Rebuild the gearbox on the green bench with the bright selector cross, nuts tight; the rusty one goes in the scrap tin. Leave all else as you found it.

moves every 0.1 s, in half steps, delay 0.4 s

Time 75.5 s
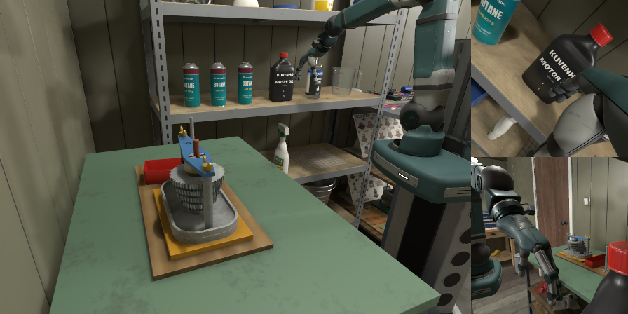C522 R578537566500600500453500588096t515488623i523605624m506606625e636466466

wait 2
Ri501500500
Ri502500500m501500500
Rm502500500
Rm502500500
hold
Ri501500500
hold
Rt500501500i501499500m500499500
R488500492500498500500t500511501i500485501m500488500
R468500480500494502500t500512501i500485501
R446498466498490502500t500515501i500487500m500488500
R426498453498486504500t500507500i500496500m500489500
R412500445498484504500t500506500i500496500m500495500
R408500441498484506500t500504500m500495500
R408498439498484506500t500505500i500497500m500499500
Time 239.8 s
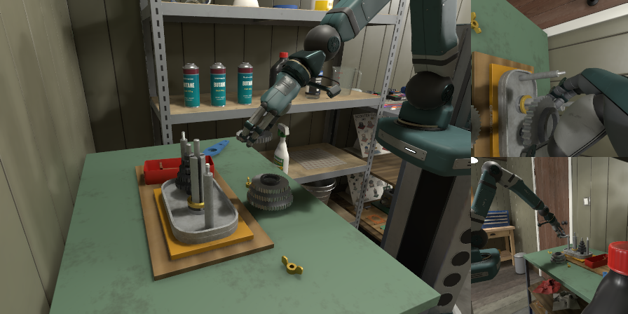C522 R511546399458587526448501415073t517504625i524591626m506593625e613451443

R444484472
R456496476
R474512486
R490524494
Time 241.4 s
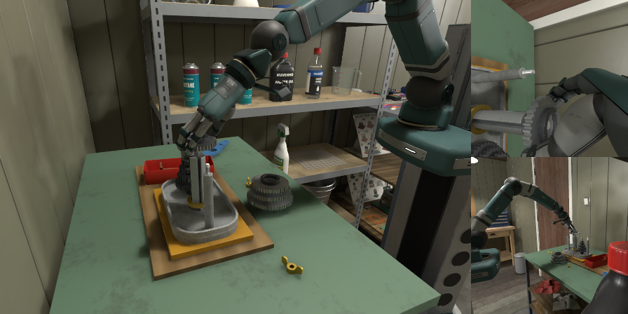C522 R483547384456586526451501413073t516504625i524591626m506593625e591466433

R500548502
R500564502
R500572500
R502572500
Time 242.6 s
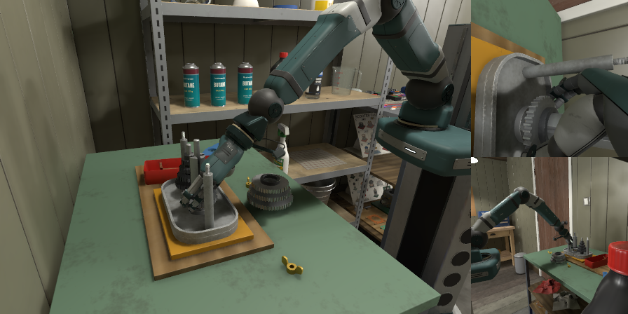C522 R483578384456586526451501413073t516504625i524591626m506593625e581478428

Rt500506500i500497500m500496500
R500502502t500499500i500501500m500501500
R500500500t500497500i500503500m500503500
R500496500t500496500i500505500m500505500
R500476500
R500454502t500496500i500502500m500501500
R502436502
R500426500
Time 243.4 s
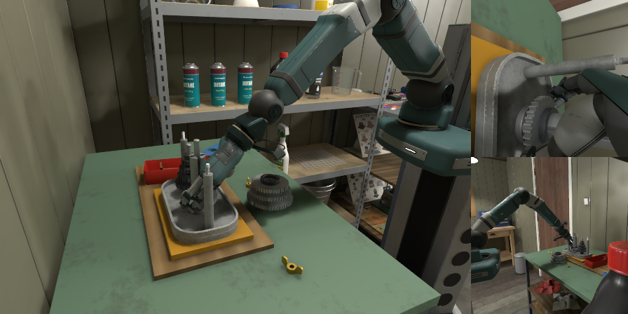C522 R483578384456586526451501413077t516502624i524593625m506595625e581478428

R500422500
R500420500
R500420500
R500422502
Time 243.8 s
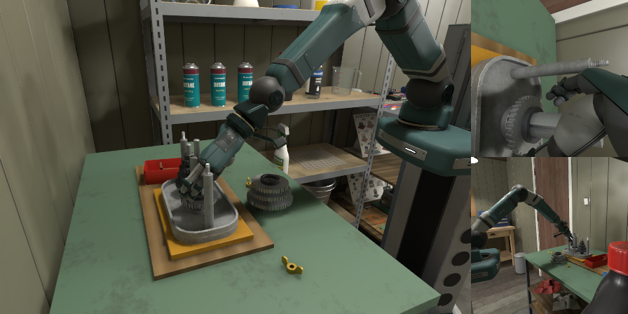C522 R483570385456586526451501413085t515497624i524596625m507597625e584474429

R502422502
R510428506500500498500
R530454516500502494500
R550488526500506490500
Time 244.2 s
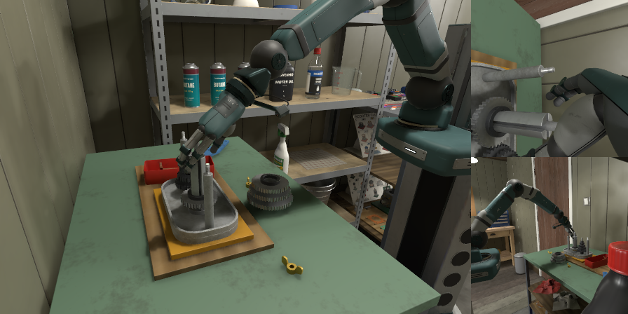C522 R483552384456586526451501413085t515497624i524596625m506597625e590468432

R564514533500508486500
R572528537500508484500
R576534539500508484500
R576534539500510484500
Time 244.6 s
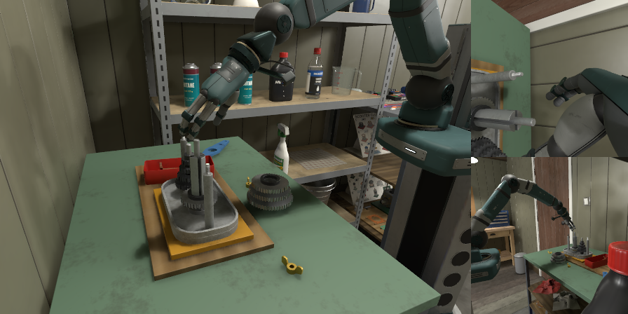C522 R486538386457586527450502413085t515497624i524596625m506597625e595462435

R572534537500510484500
R566536535500510486500
R562546531500508486500
R556558526500508488500
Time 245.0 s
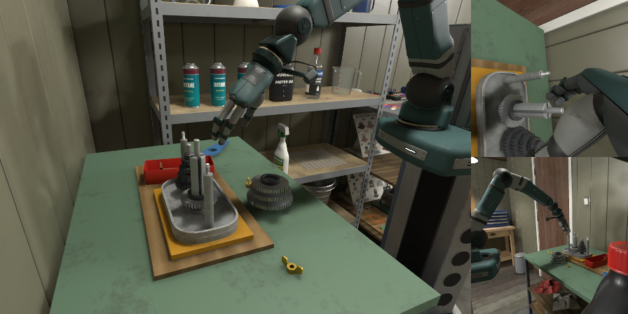C522 R502543394468590529446507416085t515497624i524596625m506597625e604456439

R536570518500506492500
R520578510
R508568504
R502550502500500498500
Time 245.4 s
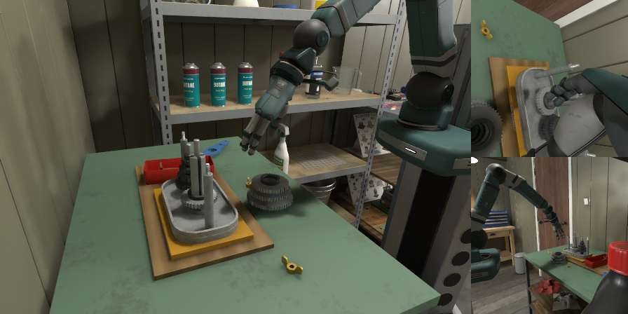C522 R517552401480593530441513420085t515497624i524596625m506597625e610453443

R500528500
R500512500
hold
R500500500
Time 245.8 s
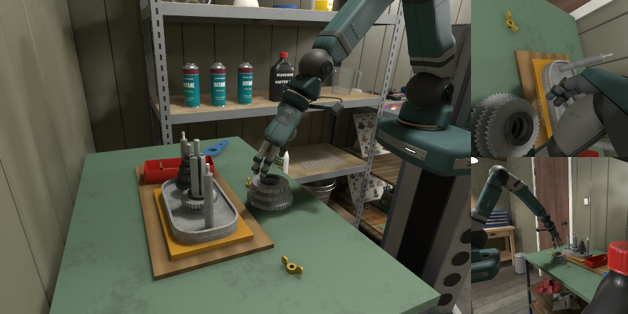C522 R523567404484594531440515422085t515497624i524596625m506597625e606455441

hold
hold
R498518500
R498536500500500500500
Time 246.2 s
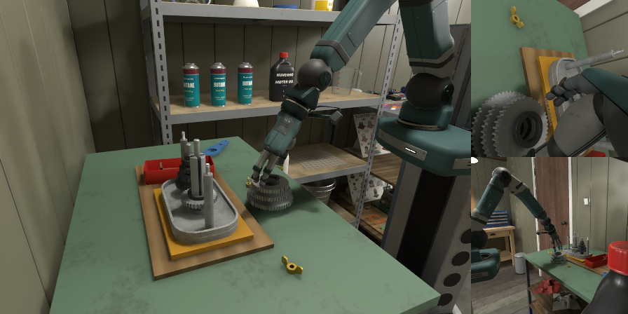C522 R523571404485594531439516422085t515497624i524596625m506597625e604456440

R498538500
R500528500
R500514500
hold
hold
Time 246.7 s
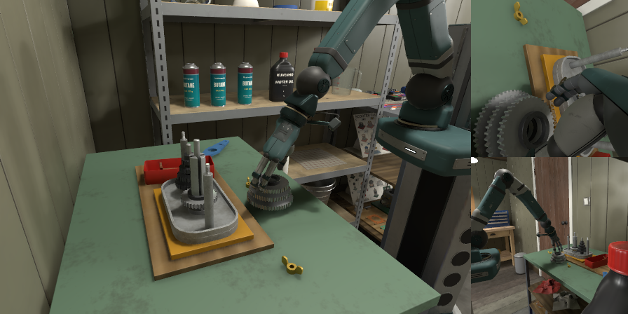C522 R522576404485594531440516422085t515497624i524596625m506597625e601458439

R500500500
Rt500506500i500494500m500494500
Rt500512500i500488500m500488500
R500502500i500488500m500488500
Rt500511500i500489500m500488500
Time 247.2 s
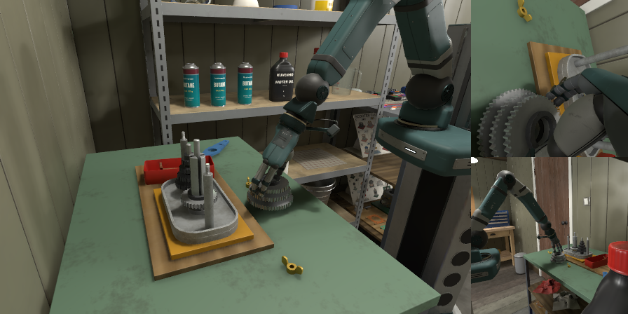C522 R522579404485594531439516422085t515497624i524596625m506597625e599459438

Rt501504500i500499500m500499499
Rt501514500i499495500m500495499
Rt502525499i499491500m500491499
Rt503527498i499488500m500489499
